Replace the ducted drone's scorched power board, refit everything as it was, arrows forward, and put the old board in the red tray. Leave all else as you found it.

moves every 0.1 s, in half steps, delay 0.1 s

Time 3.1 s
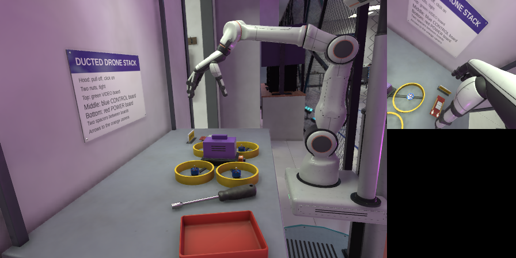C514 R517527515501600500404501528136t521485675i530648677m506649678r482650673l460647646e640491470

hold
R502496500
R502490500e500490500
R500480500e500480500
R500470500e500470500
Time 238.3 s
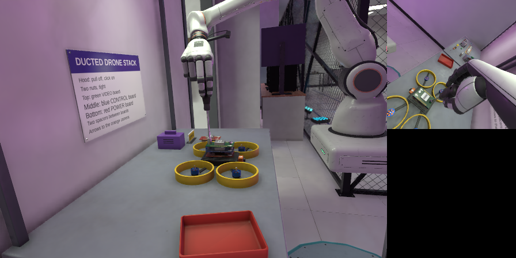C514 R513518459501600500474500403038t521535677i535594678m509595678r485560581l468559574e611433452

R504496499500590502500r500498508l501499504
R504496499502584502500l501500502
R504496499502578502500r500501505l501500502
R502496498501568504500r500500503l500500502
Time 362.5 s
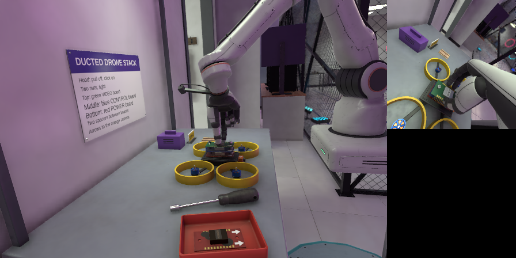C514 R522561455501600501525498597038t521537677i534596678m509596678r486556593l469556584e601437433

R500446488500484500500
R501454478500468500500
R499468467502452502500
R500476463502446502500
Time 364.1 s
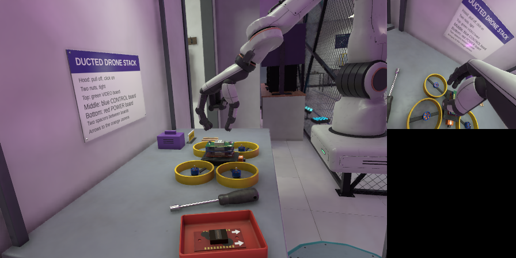C514 R519543426497600502407497536047t521532677i534601678m509600678r486557594l469556584e640428439

R498496471498454502500
R497498475498460500500
R496498481498468500500
R495500483496472501500
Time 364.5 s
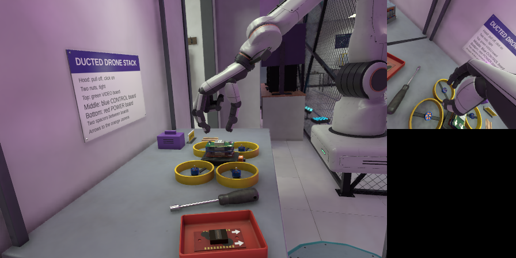C514 R518543419497600502400497503047t521532677i534601678m509600678r486557594l469556584e640428439

R497502483496474501500
R497502483498474500500
R497502483498474500500
R499502484498474500500
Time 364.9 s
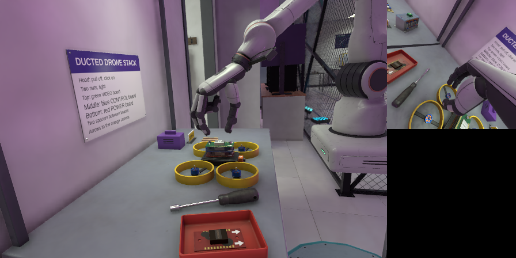C514 R517543415497600501402497482047t521532677i534601678m509600678r486557594l469556584e638428439

R499500484498474500500
R498502481498474500500
R496504479498470500500
R497504477496466499500
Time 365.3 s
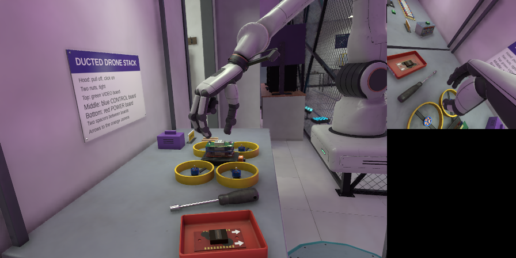C514 R517544412497600500406497465047t521532677i534601678m509600678r486557594l469556584e636428439

R495504474496462501500
R496508469498454502500
R496512462498446500500
R496516460496444497500
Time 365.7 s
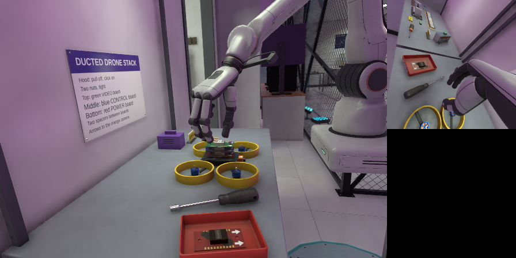C514 R516546405497600499424497435047t521532677i534601678m509600678r486557594l469556584e625429438

R494516462496444499500
R496518462496444499500
R496520462498444500500
R496520462498446498500
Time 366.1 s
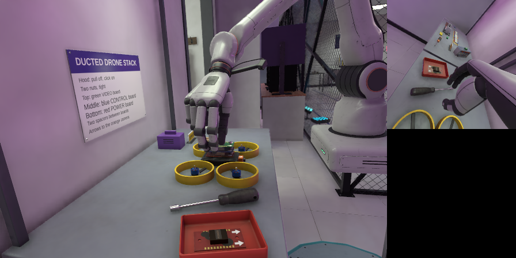C514 R515550396498600498459497409047t521532677i534601678m509600678r486557594l469556584e610433437

R498520463498446498500
R498522463498448498500
R498520469498454498500
R499514477498466498500
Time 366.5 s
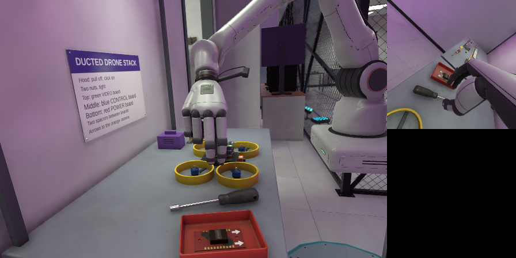C514 R513554388499600498498498400047t521532677i534601678m509600678r486557594l469556584e596440433

R500506488498480500500
R501502496
R502500500
hold
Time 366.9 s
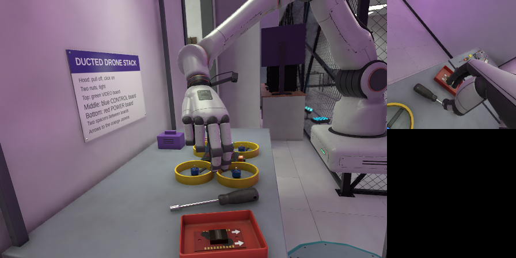C514 R513556385500600497511497401047t521532677i534601678m509600678r486557594l469556584e592442432

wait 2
R504498501
R510506502
R520518502
R536536505
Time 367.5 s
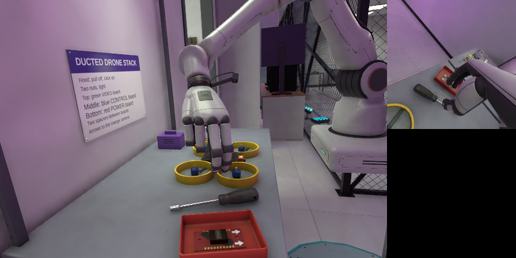C514 R514557385500600497511497401047t521532677i534601678m509600678r486557594l469556584e593442432

R549550508
R555558509500502500500
R554560507
R543556507
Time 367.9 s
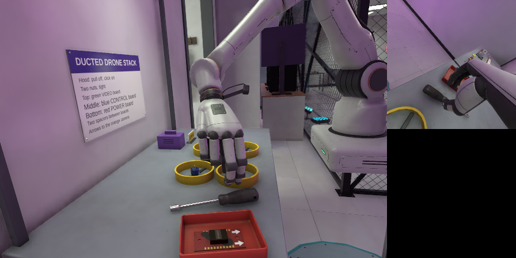C514 R524569386500600497510497401047t521532677i534601678m509600678r486557594l469556584e594441433

R527550506
R516544503
R508538502498502500500
R504526501
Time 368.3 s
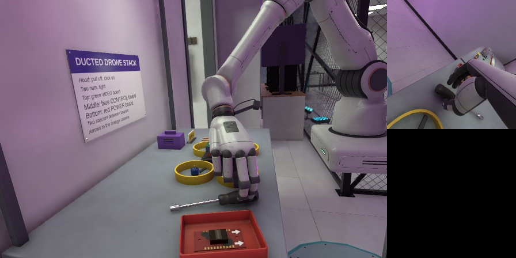C514 R529580387500600497510497401047t521532677i534601678m509600678r486557594l469556584e590443432

R504518503500500500500
hold
hold
hold
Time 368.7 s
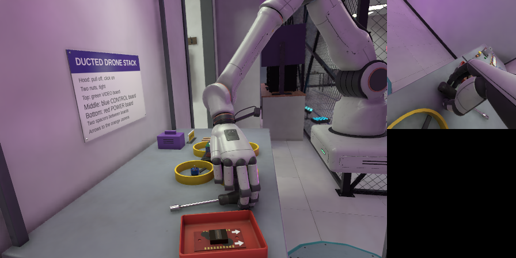C514 R529583387501600497509497400047t522533677i534601678m509600678r486557594l469556584e589444432

Rt500501500i500499500m500499500
R502496500t500504500i500497500m500497500
Rt500506500i500495500m500495500
Ri500495500m500495500
Rt500504500i500495500m500495500
Rt500503500i500495500m500495500
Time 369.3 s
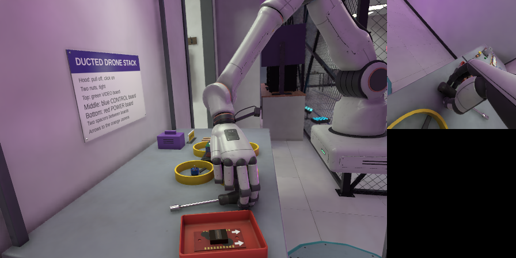C514 R529583387501600497509497400036t522538677i534595678m509595678r486557594l469556584e589444432

Rt500504500i500495500m500495500
Rt500504500i500495500m500495500
Rt499500500i500495500m500499500
Rt500502499i500499499m500499499
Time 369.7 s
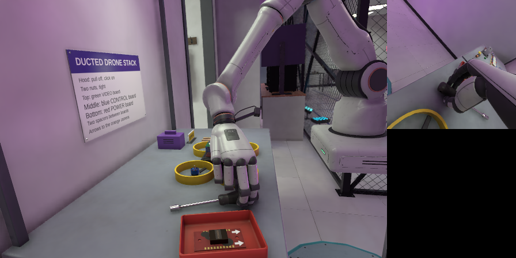C514 R529583387501600496509496400028t522541677i534590678m509590678r486557594l469556584e589444432

Rt500507498i499499499m500498498r500500497l501500498
Rt501511497i499498499m500496498r500500496l501501496
Ri499496499r500500496
Rm500495499r500500496l501501496
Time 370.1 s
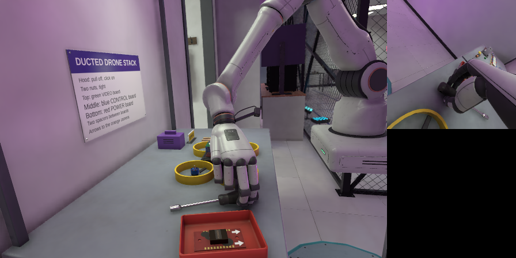C514 R529583387501600497509496400027t522542676i534590678m509590677r486557591l470556582e589444432

Rr500500496l501501497
Rr500500496l501501497
Rr500501496l500501497
hold
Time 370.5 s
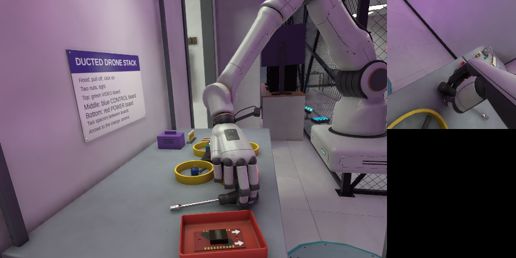C514 R529583387501600496509496400027t522542676i534590678m509590678r486557586l470558578e589444432

R502494502t500507499r500501496l500501497
R502484502t500505499i500497499m499497499r500501496l500501497
R502468502l500501497
R500446502t500504499i500498500r499502499l500500499
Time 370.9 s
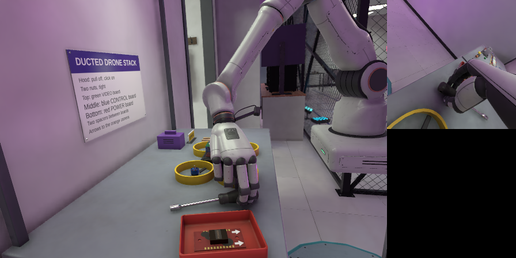C514 R529581387501600496509496400027t522541676i534590678m509590678r486558581l469559574e591443432

R499428504i500499500m500498499l500499501
R498418502t500504499r499501501
R496418501r500500502l501499502
R492418500t500503500r500500502l501499502
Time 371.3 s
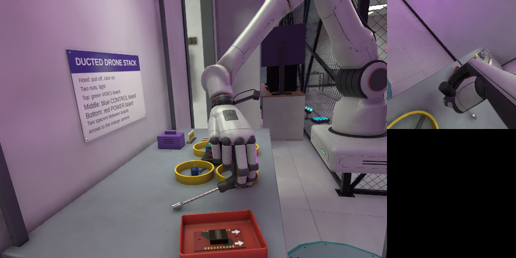C514 R529568387500600496509496400027t522541676i534590678m509590678r486560581l469558574e598438433

R490420500r500500502
R488420500r500500502l501500502
R484424501t500504499i500498500m500497499
R474424499
